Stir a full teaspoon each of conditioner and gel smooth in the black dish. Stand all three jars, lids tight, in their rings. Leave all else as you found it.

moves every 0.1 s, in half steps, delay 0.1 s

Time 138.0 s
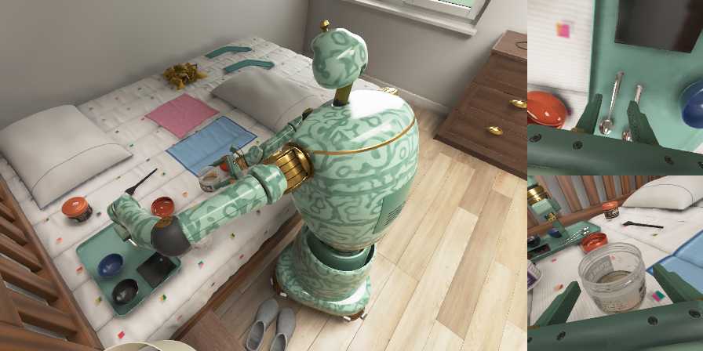C550 R445717434410531470468500595110e552678484 L386722366487599512429499430044e447638322

R550468517500500500500 L452476467500478500500
R548468516 L480490488
R533476509
L500500500500500500500
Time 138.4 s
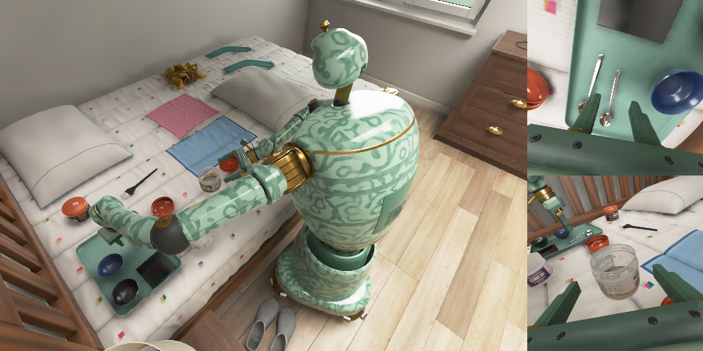C550 R455711438410531470468500595110e559673496 L378718361486599510438500422043e446639323

hold
R500500500
L502500500500500500478
L500520502
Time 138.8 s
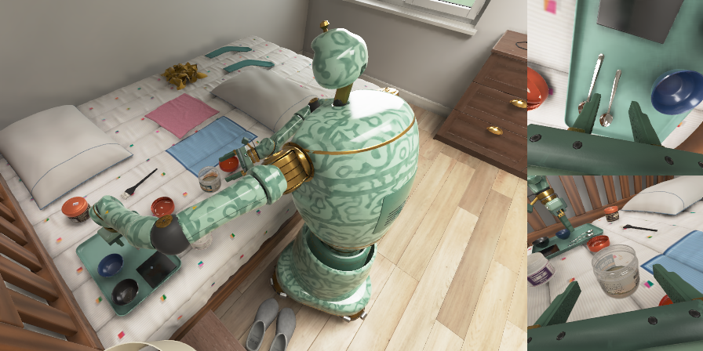C550 R455710438410531470468500595110e560673497 L378718361487599510438500422042e446639324

L495544505500502500500
L495550505
L497542503
L500530500
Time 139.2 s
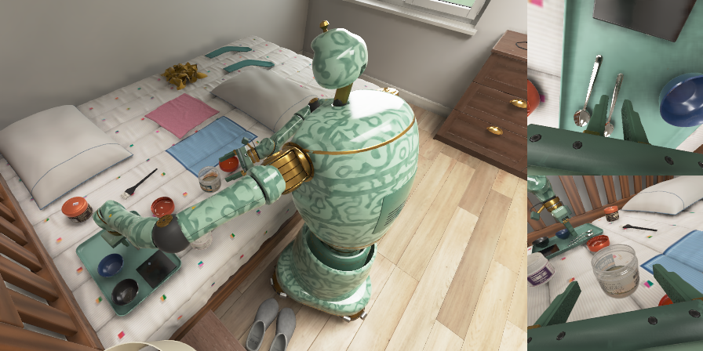C550 R455711438410531470468500595110e560673497 L377727362487599510437500422021e444643327

L500520498
L500510498
hold
hold
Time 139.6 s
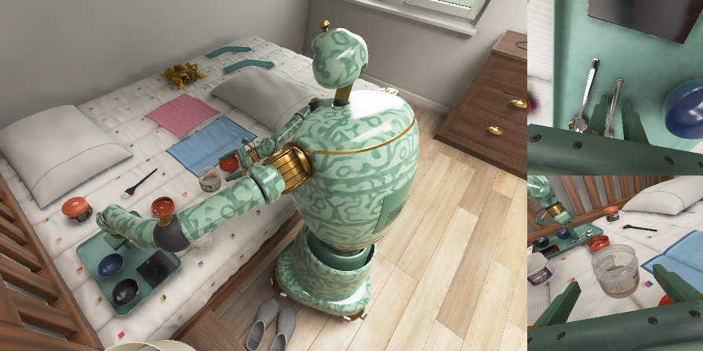C550 R455710438410531470468500595110e560673497 L377730362487599510437500422021e444646328

L500498500
L500496500500500500478
hold
hold
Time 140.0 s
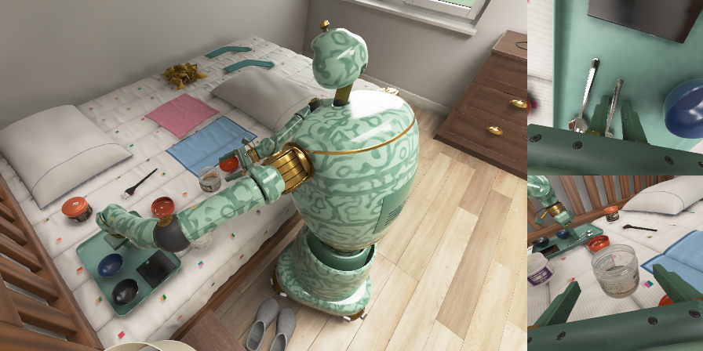C550 R455711438410531470468500595110e560673497 L377730362487599510437500422008e444646328

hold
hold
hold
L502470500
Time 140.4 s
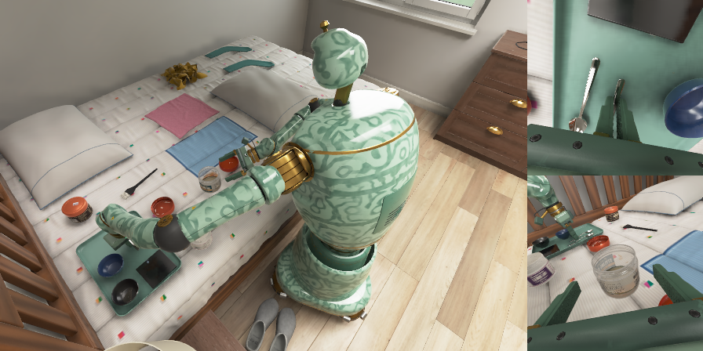C550 R455710438410531470468500595110e560673497 L377730362487599510437500422007e444646328

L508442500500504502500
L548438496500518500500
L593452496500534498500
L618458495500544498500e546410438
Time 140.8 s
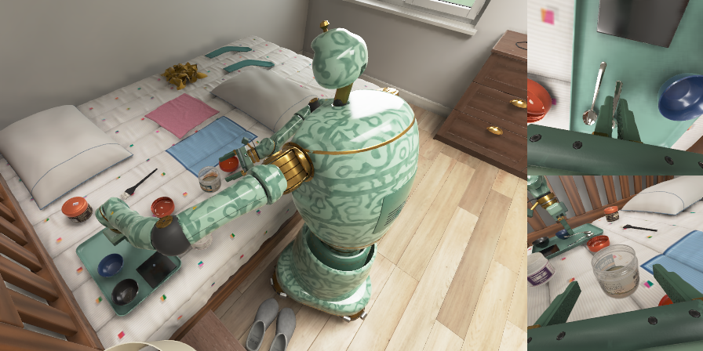C550 R455711438410531470468500595110e560673497 L383720362487599511431499428008e446639323

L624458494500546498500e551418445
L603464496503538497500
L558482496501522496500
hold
